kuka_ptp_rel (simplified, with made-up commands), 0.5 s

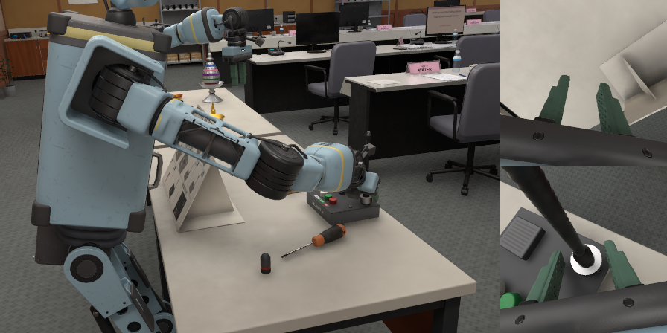R joints 73 24 -77 66 64 -32 2, 657 -81 64, 55 48 -69, 65 -76 -1, 48. L joints 118 71 -89 106 -82 102 166, 422 402 331, 1 0 -100, -76 -65 -1, 34. Torso joints 492. Base. Camera 28 -1245 608, 23 92 -33, 96 -26 -4

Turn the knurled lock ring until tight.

R: PTP_REL {A1 -0.04, A2 -5.67, A3 9.03, A4 -17.64, A5 31.65, A6 -13.88, A7 -52.98}
